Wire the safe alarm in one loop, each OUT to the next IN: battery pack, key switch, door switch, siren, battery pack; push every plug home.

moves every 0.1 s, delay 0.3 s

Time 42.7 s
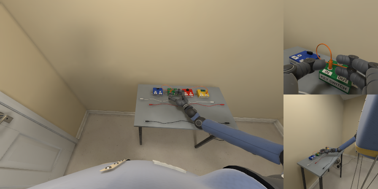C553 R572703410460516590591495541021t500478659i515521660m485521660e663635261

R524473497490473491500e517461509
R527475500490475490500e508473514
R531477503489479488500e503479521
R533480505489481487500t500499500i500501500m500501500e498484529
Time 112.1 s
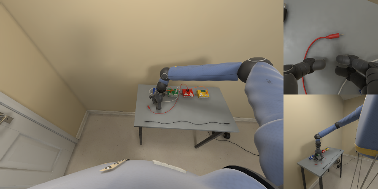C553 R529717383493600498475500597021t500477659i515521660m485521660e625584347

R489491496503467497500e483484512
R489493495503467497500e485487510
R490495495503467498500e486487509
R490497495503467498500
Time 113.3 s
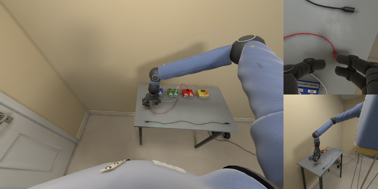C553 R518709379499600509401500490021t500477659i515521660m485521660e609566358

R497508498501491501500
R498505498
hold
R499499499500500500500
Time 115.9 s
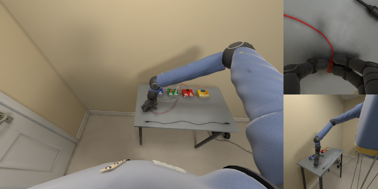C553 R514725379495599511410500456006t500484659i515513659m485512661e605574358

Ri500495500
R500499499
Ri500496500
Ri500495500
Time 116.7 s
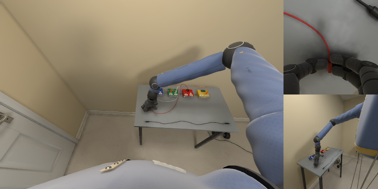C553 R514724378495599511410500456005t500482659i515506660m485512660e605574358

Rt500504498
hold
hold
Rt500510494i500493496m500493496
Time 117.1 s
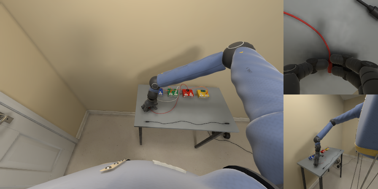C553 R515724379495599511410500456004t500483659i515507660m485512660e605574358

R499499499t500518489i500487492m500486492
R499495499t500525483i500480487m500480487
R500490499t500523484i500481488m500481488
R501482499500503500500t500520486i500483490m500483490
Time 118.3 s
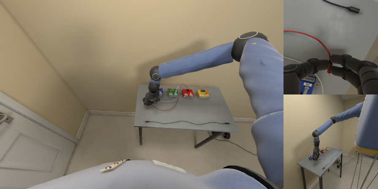C553 R518705383499600509401500489001t500486659i515507660m485511660e610563358

R509476522493547504500e514505493
R509480522494546506500e521508489
R510484521494544509500e526512486
R512488519494542512500
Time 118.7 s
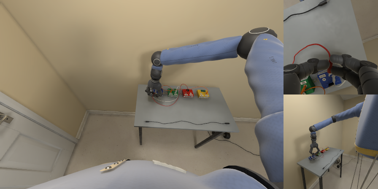C553 R523690393499600499416500554001t500486659i515507661m485511661e614559357

R513489520496541515500
R515493519498539518500
R515496517501537521500e555531454
R515499514504534523500e556535446
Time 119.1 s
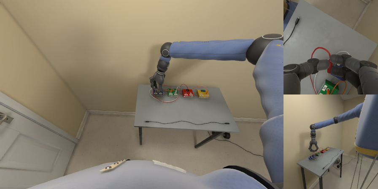C553 R528683403481598495475500597001t500486659i515507661m485511661e630566347

R514500512507532524500e554538440
R513503510510530523500e548540438
R511504509512529522500e540540439
R508505506514527520500e530540443
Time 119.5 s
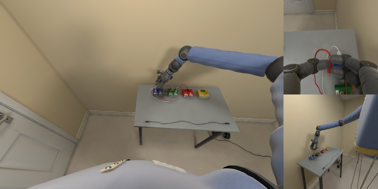C553 R533682411455588513528500596001t500486659i515507661m485511661e652580326

R507505505515525518500e521539449
R506508503516523516500e513541455
R505510503518522514500e504545461
R505512502519523513500e495550467
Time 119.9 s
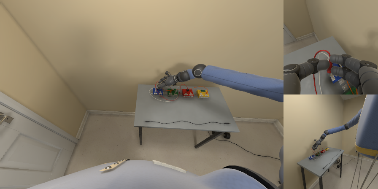C553 R537683417444568547564500577001t500486659i515507661m485511661e665595305

R504514502519522512500
R504518502519521510500
R503523501518519507500
R502528500516517505500e462557490
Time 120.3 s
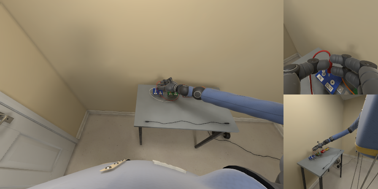C553 R541687420453543577585501552001t500486659i515507661m485511661e664614292

R500526499511512503500e467543495
R498520498507507501500e477527497
R498512497t500525481
Rt500523483i500481487m500480488
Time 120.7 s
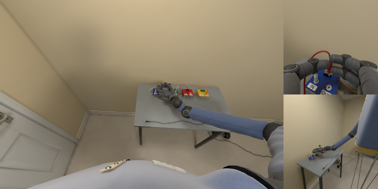C553 R543695422468522592595501532001t500486659i515507661m485511661e654632288

Rt500520486i500483489m500483490
Rt500520487i500484490
hold
hold
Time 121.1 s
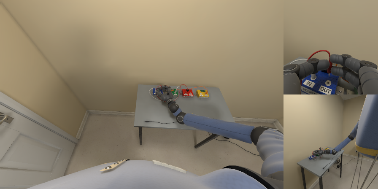C553 R544701422474516595596500527001t500486659i515507661m485511661e648639287

R498504499501500499500
R498510499502500499500
R498511499502500499500
R499508500502500499500
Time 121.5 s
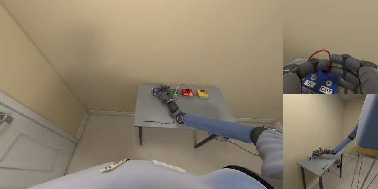C553 R544701422474515595596500526001t500486660i515507661m485511661e648640287

R499506500
R498505499
R499504499
R499503499
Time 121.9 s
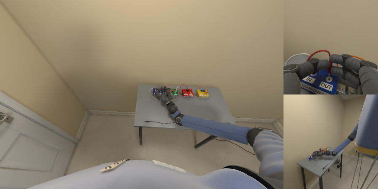C553 R543706422474513596596498526001t500486660i515507661m485511661e645642287

R499503499
R499503498
Rt500522484i500481487m500481488
R499501499t500524482i500479486m500479487
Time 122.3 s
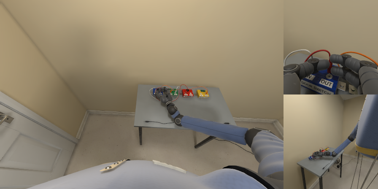C553 R543708422474513596596498527001t500486660i515507661m485511661e644643286

Rt500526480i500477484m500477485
hold
R499501499
R499505498
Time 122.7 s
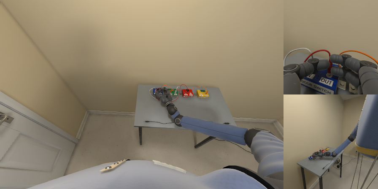C553 R543709422474513596596498526001t500486660i515507661m485511661e644644286

R500509498
R500511498
R500512497
hold
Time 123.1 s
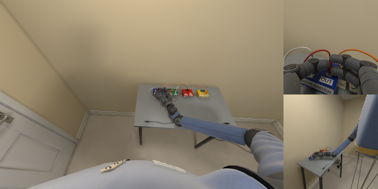C553 R543710422474513596596498526001t500486660i515507661m485511661e643644286

R500512497
hold
hold
hold
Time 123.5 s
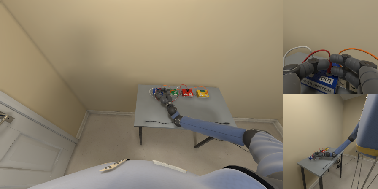C553 R544711423474512596596498526001t500486660i515507661m485511661e643645287

R500513497
hold
R500514497
hold
R500515497
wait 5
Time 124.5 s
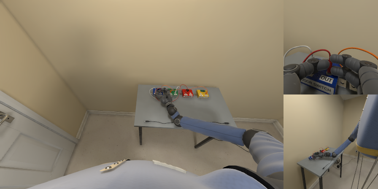C553 R544711423474512596596498526001t500485660i515507661m485511661e642646287

R499499500499500499500
Ri500477485m500478485
Rt500520485i500485489m500485489
Rt500505495i500501496m500499495
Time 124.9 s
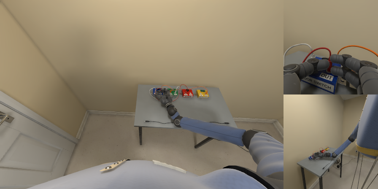C553 R544712422474512596596499526001t500485660i515508661m485511662e642646286

Rt500493499i500512498m500509498
Rt500491500i500513499m500510499
R500499499500500499500t500490501i500512501m500510501
Rt500496500i500505501m500508501
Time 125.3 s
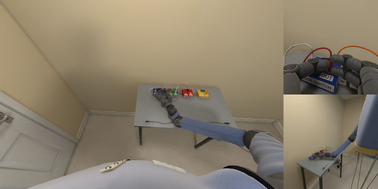C553 R543712421474512596596498527003t500486659i515510660m485512660e642646285

hold
Rt500501499i500499500
Rt500501500
hold
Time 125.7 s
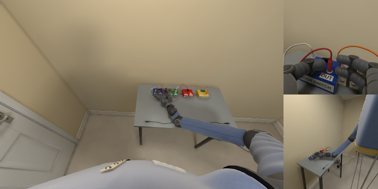C553 R544712421474513596596498527023t500476659i515522660m485523660e643646285

Rm500499500
hold
Rm500498500
R499497500500500499500m500498500
R498494500m500497500
R498493500499499498500
R498493500
hold
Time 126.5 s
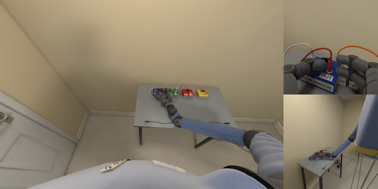C553 R544712421474513596596497527022t500477659i515521660m485523660e643645285

hold
Rt500504500i500496500m500496500
Ri500495500m500495500
Rt500504500i500495500m500495500
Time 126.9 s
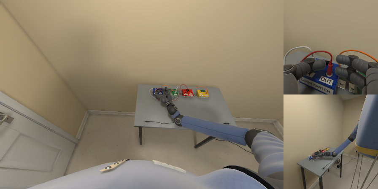C553 R543710422473514595596496527021t500477659i515521660m485521660e644644286

Rt500504500i500495500m500495500
Ri500495500m500495500
Rt500504500i500495500m500495500
Rt500504500i500495500m500495500
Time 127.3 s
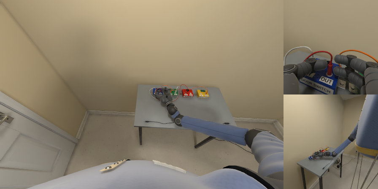C553 R543710422473514595596496527012t500482659i515516660m485516660e644644285

Rt500499500i500495500m500501500
Ri500495500m500501499
Ri500494499
Ri500494499
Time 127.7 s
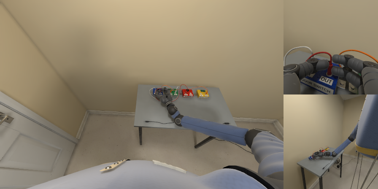C553 R543710422473514595596496527004t500485659i515511660m485512661e644644285

Rt500504498i500497498m500497499
Rt500505498
hold
hold
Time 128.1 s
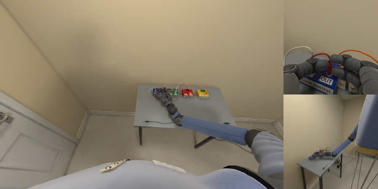C553 R543710422473514595596496527004t500483659i515507661m485513660e644644285

hold
R499500500
R499503500
R499506499
R500509499
R500510500
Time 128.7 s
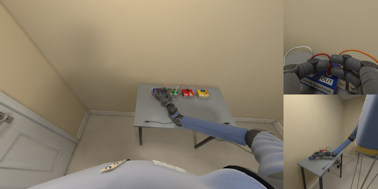C553 R543710422473514595596496528002t500485658i515507660m485512660e644644286

R500511500i500497499
R499511500
R499510500t500504498i500495498m500497499
R499511500
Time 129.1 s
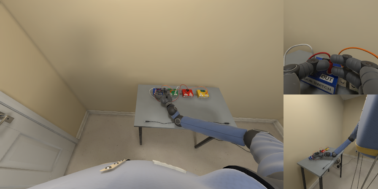C553 R543712422473514595596496528003t500485658i515509660m485512660e643645286

Rt500505498i500494498
R499511500m500496499
hold
Rt500507497i500493497m500495498
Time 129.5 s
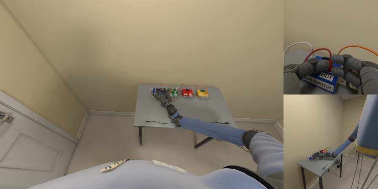C553 R543713423473514595596496527003t500485658i515509660m485512659e642646286

R499500500500500500500
hold
Rt500506497i500494497m500496498
Rt500501499i500501499m500501500
Rt500495500i500509500m500507500
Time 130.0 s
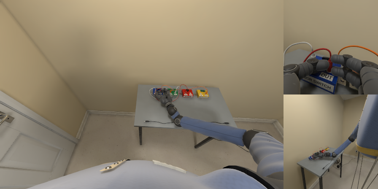C553 R543712422473514595596496528003t500485658i515509660m485512660e643646286

Rt500493501i500511500m500509501
Rt500492501i500511501m500509501
Rt500496500i500506500m500509502
Rt500499500i500502500m500508502
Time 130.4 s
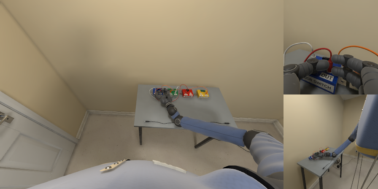C553 R543712422473514595596496528009t500483658i515514660m485514659e642646285

hold
Rm500505502
hold
hold
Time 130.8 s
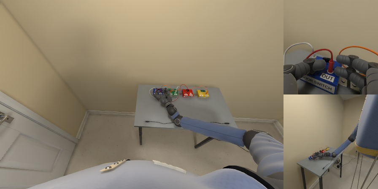C553 R543712422473514595596496528021t500477659i515521660m485520659e642646285

hold
R502499495m500503502
R504496489499499499500
R506491481497495499500m500501501
R506485476495491499500m500499500e534469492
R507478475493484497500m500497499e546450496
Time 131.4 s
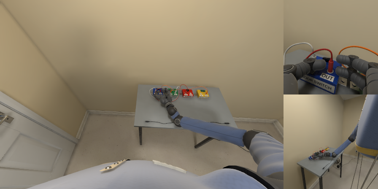C553 R543712421473514595596496528022t500478659i515521660m485523661e643646284

R506473477490478495500m500497499
R505472480488474493500
R502474483487472491500
R501475485488471490500
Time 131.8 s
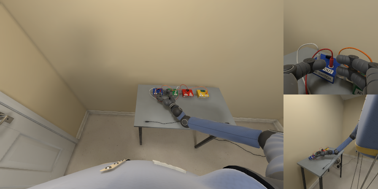C553 R545707412462521590592495540022t500478659i515521660m485523661e656634281

R500477487489471489500e517455513
R499479488489471489500e508467516
R497480488490471488500e500470526
R496480488492471486500
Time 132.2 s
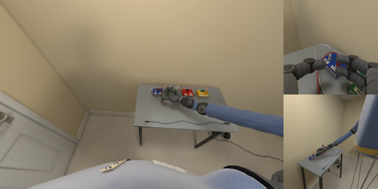C553 R546697404436540566570495571021t500478659i515521660m485522661e671608284

R494482489493471485500
R492484488494470485500
R490485487496468484500e474467557
R489486485498466483500e467463562
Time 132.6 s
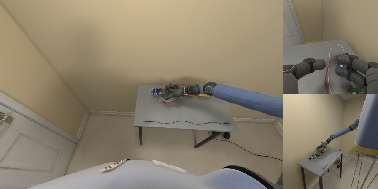C553 R545690398425559531535496593021t500478659i515521660m485521661e672595293

R487487484500465482500
R485488482502463482500
R484490480505462483500
R483492479507460485500e450465553
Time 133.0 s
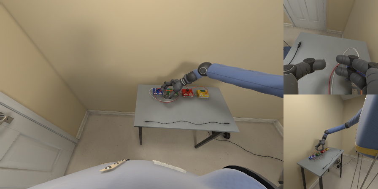C553 R542685391434575496490497599021t500478659i515521660m485521661e663582314

R483495478508460486500e449466548
R482496478510459488500e451470541
R482498477511458490500
R482499476511457492500e460488527
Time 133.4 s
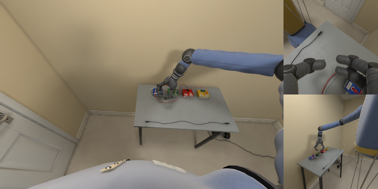C553 R537682382461588474440497580021t500478659i515521660m485521661e645568335

R481501475511457495500e465492522
R482503475511457497500e469489518
R482503476511456500500
R482506474510456501500
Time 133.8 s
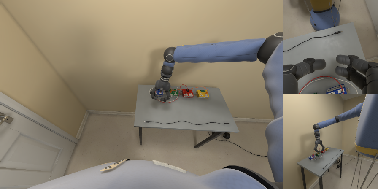C553 R530682371493597476403499522021t500478659i515521660m485521661e625557351

R484509474509456503500
R484510475508455505500e493501503
R485514476507455506500e500505500
R484518476506455507500e505513497
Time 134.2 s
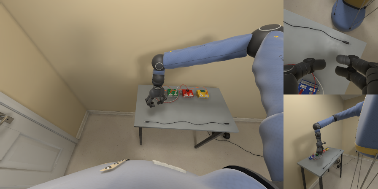C553 R523685361504600492409500458021t500478659i515521660m485521661e616556356

R485526477504457507500e508521495
R486535478502460507500e509527494
R488540483501467506500e507530494
R493539488501478504500e505530494
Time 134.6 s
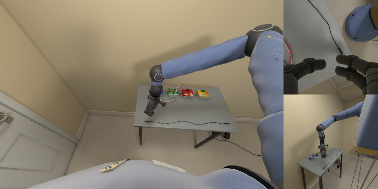C553 R517691353498600501448500414021t500478659i515521660m485521661e615557356

R496532494501488503500e504525494
R498525496500495502500
R499514498
R499505499
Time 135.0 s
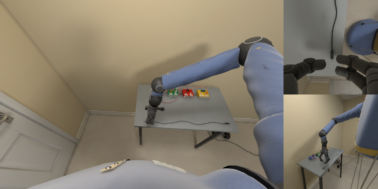C553 R513707346490599500494500400021t500478659i515521660m485521661e615569355

hold
hold
R498505499
R498511499
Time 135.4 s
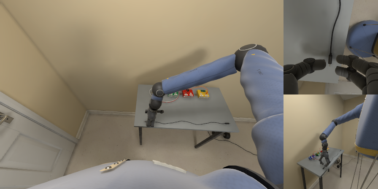C553 R512714345488599500499500400021t500478659i515521660m485521661e615574354

R498514499
R498514499
R498513499501501500500
R498511499
